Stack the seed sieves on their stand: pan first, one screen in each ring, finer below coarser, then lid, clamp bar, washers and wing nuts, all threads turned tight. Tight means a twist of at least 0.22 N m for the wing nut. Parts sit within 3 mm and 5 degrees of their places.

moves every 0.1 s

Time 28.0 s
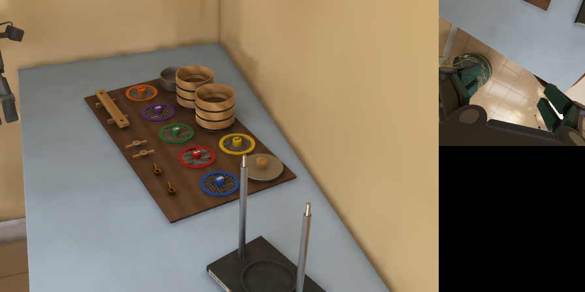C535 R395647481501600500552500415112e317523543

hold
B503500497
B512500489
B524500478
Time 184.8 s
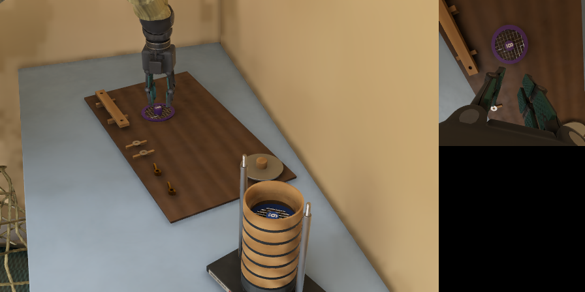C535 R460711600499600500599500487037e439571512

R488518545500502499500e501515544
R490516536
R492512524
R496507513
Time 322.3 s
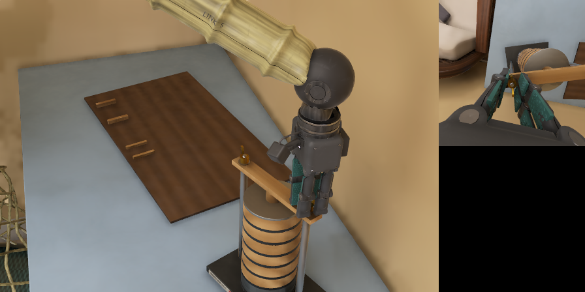C535 R536662433500600501475499597027e430563470

R500499500500476500500
R500499501500462500500
R500499501500451500500e493501476
R499500501500446499500
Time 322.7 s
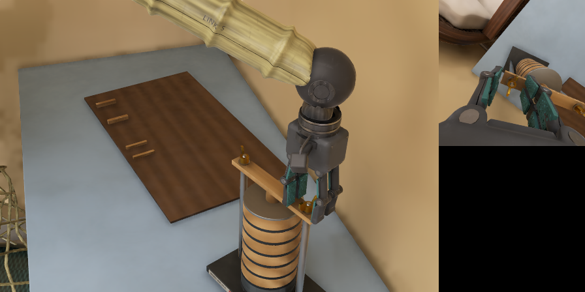C535 R536662433500600500424500565048e428563463

R499500501501445499500
R500499501501445500500
R500499501500446500500e493508474
R500500501500446500500
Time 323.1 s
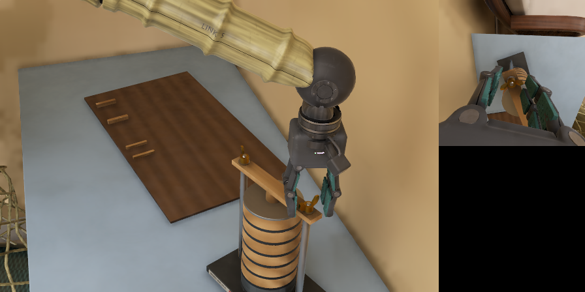C535 R536662433500600500401500488048e425565452

R499499500501445499500
R500499501501445499500
R500499501500446500500
R500500501500446500500e496511479
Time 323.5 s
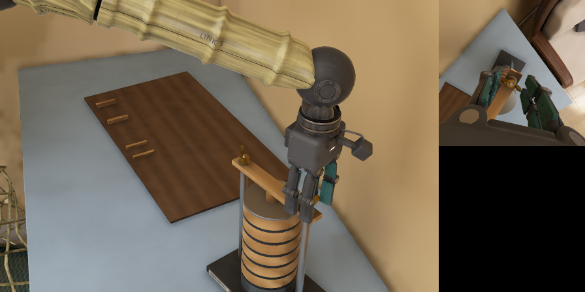C535 R536662433500600500442499419048e422569443

R500500501500449500500
R499500500500468500500
hold
hold
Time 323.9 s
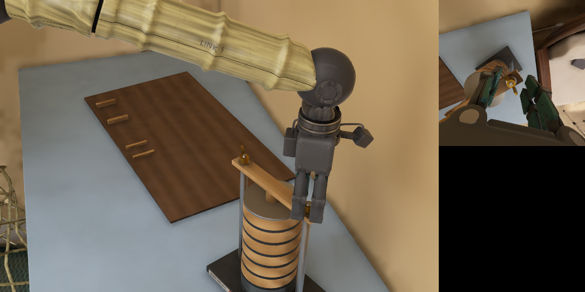C535 R536663433500600499477499403048e421572438

R500498502500500500472
hold
hold
hold
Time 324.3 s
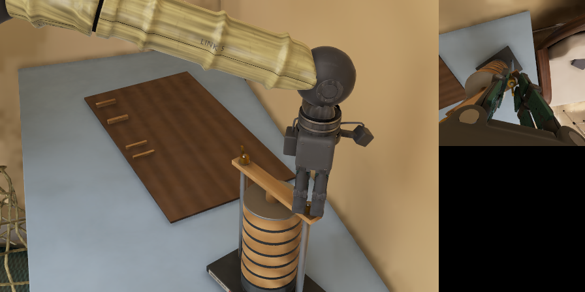C535 R536662433499600500477499403020e421572438

hold
hold
R499500500500522500500
R499500500500544500500e502493512
R499499501500552500500
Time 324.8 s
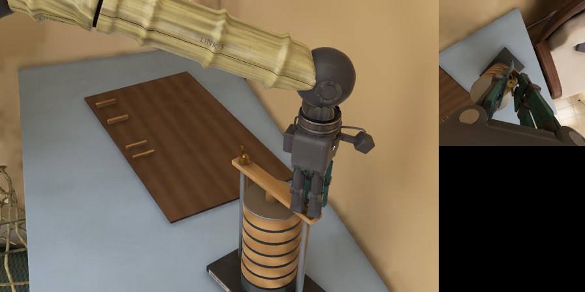C535 R536662433500600500448500415020e422570441

R499499500500552500500
R499499500499552500500
R499499500499552501500e505492521
R500499500499552501500
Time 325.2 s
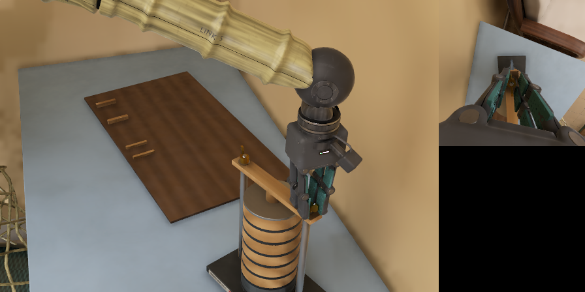C535 R536662433500600500403500477020e424566449

R499500500500552500500
R499499501500552500500e505494521
R499499501499552501500
R499499500499552501500
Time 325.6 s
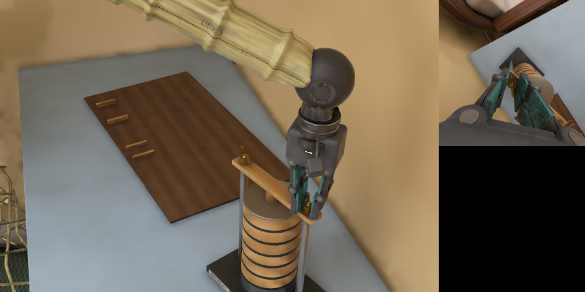C535 R536662433500600500415500552021e427564459

R500499500499548500500e506497521
R500499500499530500500
R500500500500511500500
hold
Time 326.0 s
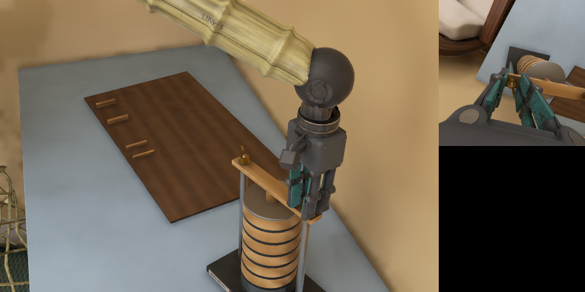C535 R536662433500600500447500585025e428563465

hold
R500500500500501500523
hold
hold
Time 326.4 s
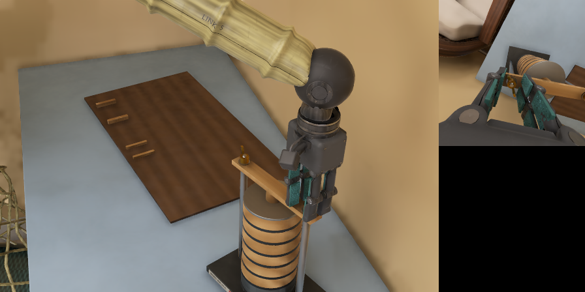C535 R536662433500600501447499585043e428563465

hold
R500492501
R500481501
R495473497
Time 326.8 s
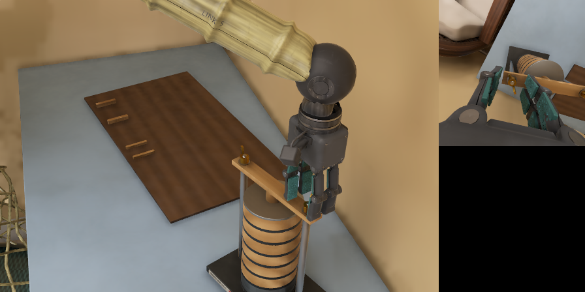C535 R536659433500600501447499585048e428562465

R487470491
R479472485
R473478480
R474484480
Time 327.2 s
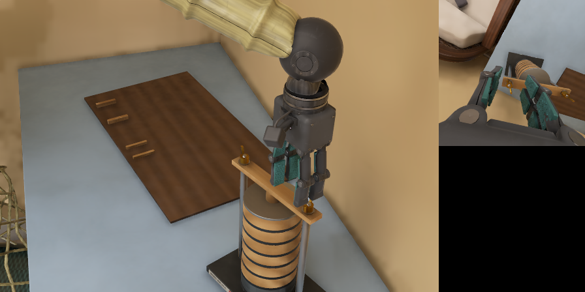C535 R528648427500600500447500585048e419553463

R480489486
R488495492
R496498497
hold
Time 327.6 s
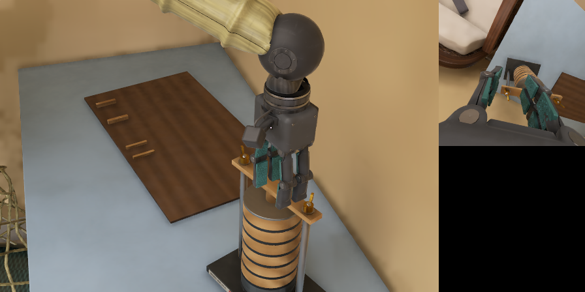C535 R522645422500600501447500585048e415549461

hold
hold
hold
hold
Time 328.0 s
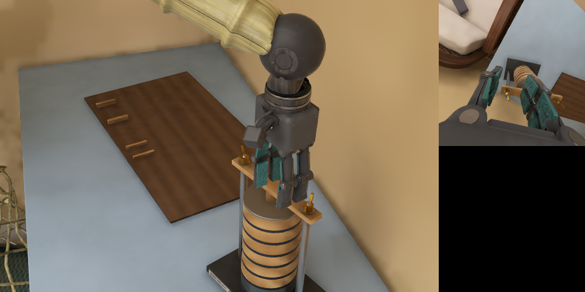C535 R522645422500600501447499585048e415550461

hold
hold
hold
hold
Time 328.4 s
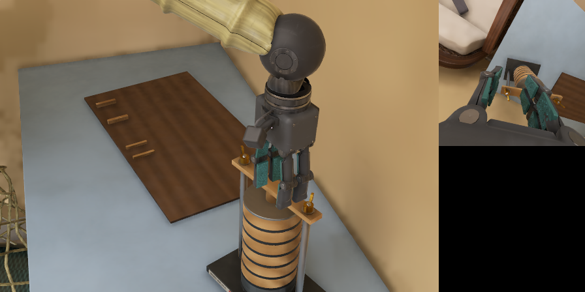C535 R522645422500600501447499585048e415550461

done
